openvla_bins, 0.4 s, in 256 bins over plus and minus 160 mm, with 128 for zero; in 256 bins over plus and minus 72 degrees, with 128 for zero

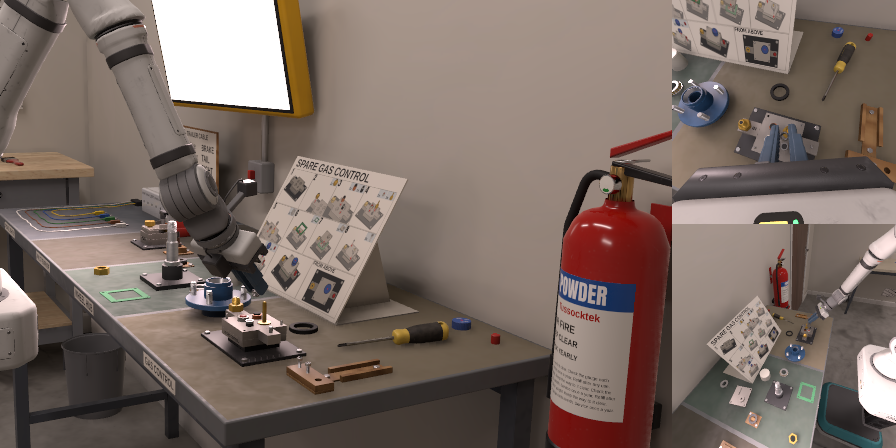R -132 100 1372, 38 65 66, 79 14 -59, 12. Camera 465, 3 -98 -18

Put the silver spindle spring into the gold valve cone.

133 126 130 128 130 129 19
